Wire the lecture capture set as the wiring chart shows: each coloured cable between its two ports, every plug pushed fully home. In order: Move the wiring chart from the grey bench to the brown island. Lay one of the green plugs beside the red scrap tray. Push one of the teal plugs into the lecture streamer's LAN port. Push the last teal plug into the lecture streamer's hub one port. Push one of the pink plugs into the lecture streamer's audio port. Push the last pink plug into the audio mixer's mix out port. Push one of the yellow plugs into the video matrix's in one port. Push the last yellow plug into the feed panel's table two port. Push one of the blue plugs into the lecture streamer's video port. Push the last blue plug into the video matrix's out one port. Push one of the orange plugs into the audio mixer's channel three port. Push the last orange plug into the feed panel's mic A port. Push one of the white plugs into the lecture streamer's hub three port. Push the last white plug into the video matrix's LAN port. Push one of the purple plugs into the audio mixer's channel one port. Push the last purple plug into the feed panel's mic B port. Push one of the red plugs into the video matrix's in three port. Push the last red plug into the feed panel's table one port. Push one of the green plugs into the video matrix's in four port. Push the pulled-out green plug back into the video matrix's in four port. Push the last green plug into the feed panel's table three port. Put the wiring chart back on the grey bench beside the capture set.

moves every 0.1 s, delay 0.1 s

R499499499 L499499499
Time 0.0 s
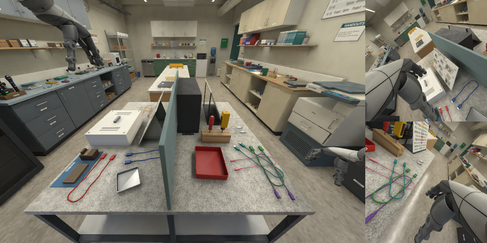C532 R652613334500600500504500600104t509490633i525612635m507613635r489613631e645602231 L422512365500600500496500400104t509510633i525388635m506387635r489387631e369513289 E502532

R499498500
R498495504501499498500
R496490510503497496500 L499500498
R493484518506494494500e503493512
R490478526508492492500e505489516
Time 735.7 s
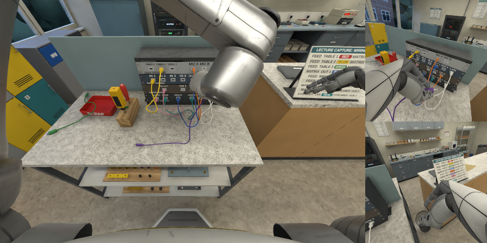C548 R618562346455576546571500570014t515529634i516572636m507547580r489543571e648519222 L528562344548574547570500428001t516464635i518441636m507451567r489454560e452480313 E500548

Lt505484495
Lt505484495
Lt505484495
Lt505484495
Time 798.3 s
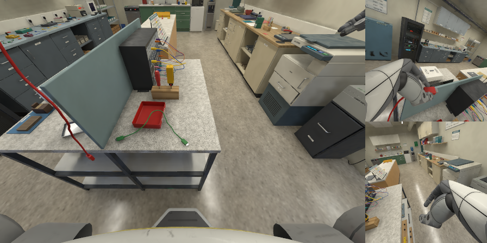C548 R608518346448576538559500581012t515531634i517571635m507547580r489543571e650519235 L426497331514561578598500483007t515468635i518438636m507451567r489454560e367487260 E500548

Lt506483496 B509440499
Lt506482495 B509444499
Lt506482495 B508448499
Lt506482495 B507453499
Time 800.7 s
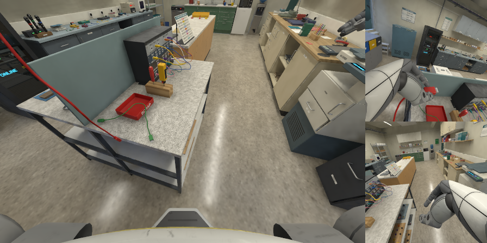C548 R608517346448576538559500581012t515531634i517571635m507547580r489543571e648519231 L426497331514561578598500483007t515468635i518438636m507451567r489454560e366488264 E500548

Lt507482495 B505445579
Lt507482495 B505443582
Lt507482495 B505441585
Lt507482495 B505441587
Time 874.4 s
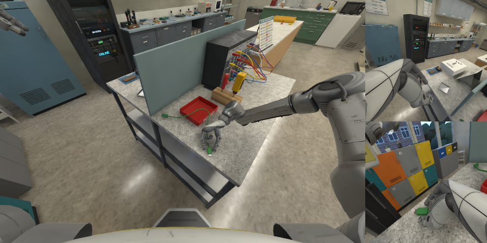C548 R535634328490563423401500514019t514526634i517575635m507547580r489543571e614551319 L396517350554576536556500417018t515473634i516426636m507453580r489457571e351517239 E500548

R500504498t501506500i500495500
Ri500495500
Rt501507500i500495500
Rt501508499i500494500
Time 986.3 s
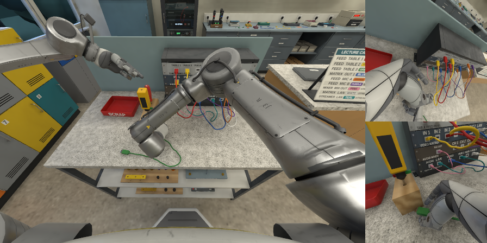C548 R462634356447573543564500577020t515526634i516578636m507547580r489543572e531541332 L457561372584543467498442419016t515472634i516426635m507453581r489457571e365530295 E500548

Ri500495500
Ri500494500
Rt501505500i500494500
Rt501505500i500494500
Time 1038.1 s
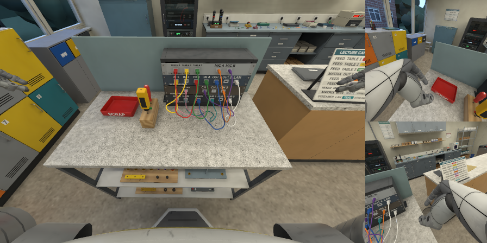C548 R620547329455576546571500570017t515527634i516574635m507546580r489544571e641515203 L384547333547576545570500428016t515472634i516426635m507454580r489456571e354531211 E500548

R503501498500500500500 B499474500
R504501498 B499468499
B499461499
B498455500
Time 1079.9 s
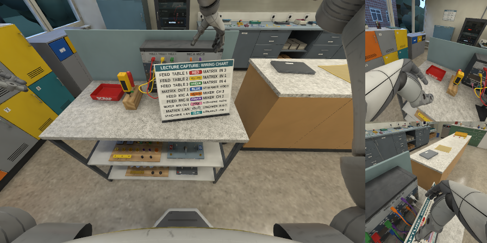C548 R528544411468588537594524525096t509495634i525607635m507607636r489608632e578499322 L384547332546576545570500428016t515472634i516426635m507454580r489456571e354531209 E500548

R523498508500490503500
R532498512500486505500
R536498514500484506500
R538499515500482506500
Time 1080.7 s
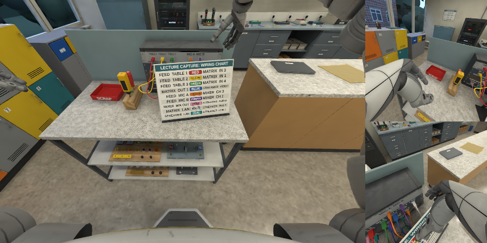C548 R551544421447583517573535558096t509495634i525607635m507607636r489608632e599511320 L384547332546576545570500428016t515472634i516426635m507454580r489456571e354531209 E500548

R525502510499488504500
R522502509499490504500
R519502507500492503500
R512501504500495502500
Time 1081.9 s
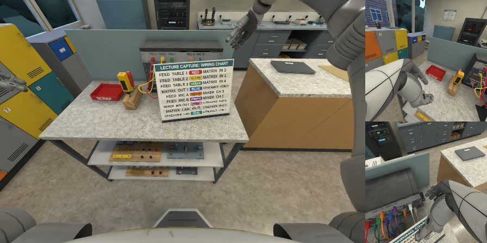C549 R565545423440580506559539571096t509495634i525607635m507607636r489608632e604516319 L384547332547576545570500428016t515472634i516426635m507454580r489456571e354531209 E500548

R534491465506502499500
R536492459506502498500e547490461
R536493457506502498500
R535495456506502498500
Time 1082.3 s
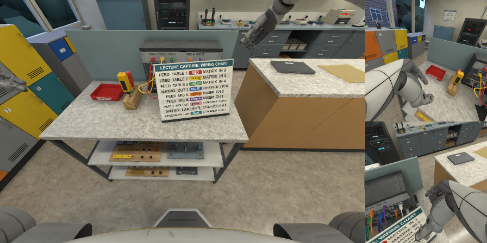C548 R576542411442580515562531572096t509495634i525607635m507607636r489608632e619514308 L384547332546576545570500428016t515472634i516426635m507454580r489456571e354531209 E500548

R534496455506502498500
R534497454506502498500
R533498453505502498500
R533499453505502498500
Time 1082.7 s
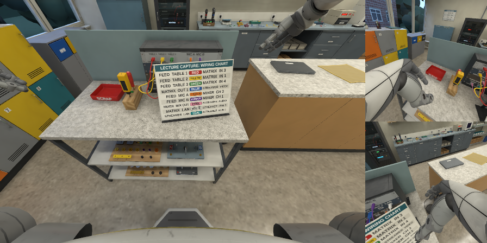C548 R590541393446580525566522572096t509495634i525607635m507607636r489608632e636513286 L384547332546576545570500428016t515472634i516426635m507454580r489456571e354531209 E500548

R532500453506502498500
R531500452506502498500
R531500452506501498500
R530501453506501498500
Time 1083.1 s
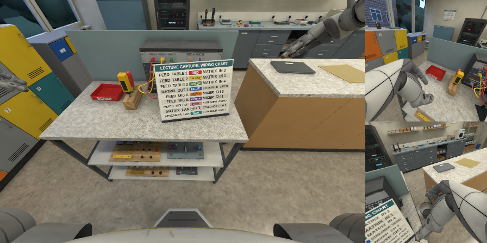C548 R603541374450579535569513571096t509495634i525607635m507607636r489608632e646514263 L384547332546576545570500428016t515472634i516426635m507454580r489456571e354531210 E500548

R529501454506501498500
R526502458505502498500
R523501463504501498500
R519501468503501498500e500507460
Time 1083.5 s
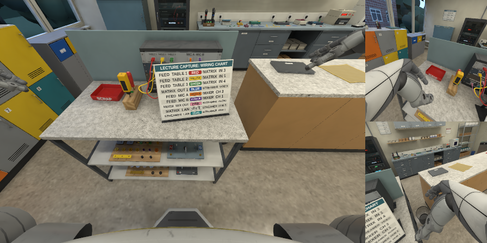C548 R614542357453577543571504570096t509495634i525607635m507607636r489608632e650516239 L384547332546576545570500428016t515472634i516426635m507454580r489456571e354531210 E500548

R516501473503501499500
R511501481
hold
R501499497
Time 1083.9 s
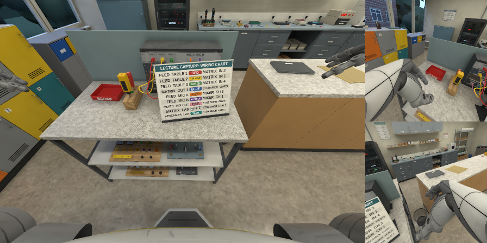C548 R620543347455576546572500570096t509495634i525607635m507607636r489608632e649519224 L384547332546576545570500428016t515472634i516426635m507454580r489456571e354531211 E500548

hold
R500499499
hold
hold
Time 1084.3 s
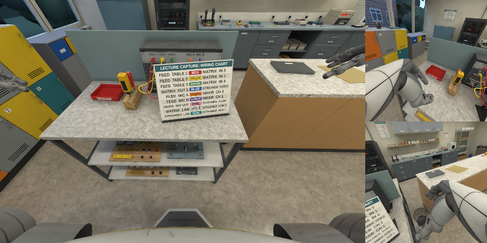C548 R620543347455577546572501570096t509495634i525607635m507607636r489608632e649519223 L384547332546576545570500428016t515472634i516426635m507454580r489456571e354531210 E500548

R500498498
hold
hold
hold
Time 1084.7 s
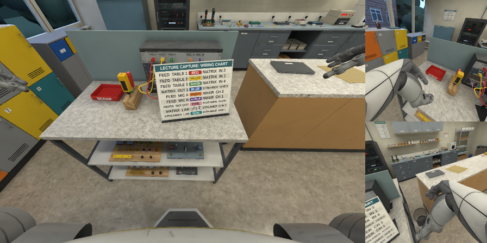C548 R620542347455577546572501570096t509495634i525607635m507607636r489608632e649519224 L384547332546576545570500428016t515472634i516426635m507454580r489456571e354531210 E500548

hold
hold
hold
hold
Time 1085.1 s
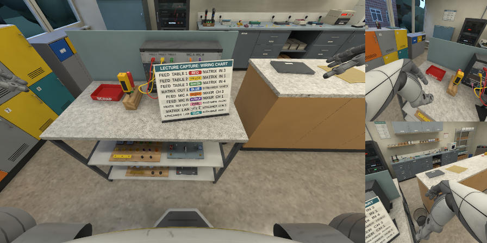C548 R620542347455577546572501570096t509495634i525607635m507607636r489608632e649519224 L384547332546576545570500428016t515472634i516426635m507454580r489456571e354531210 E500548

hold
hold
hold
hold
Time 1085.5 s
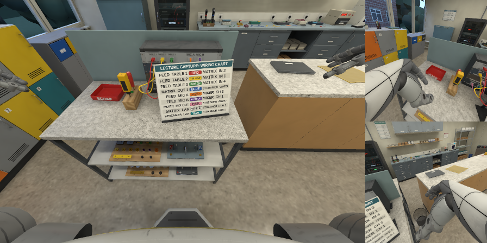C548 R620542347455577546572501570096t509495634i525607635m507607636r489608632e649519224 L384547332546576545570500428016t515472634i516426635m507454580r489456571e354531210 E500548

done
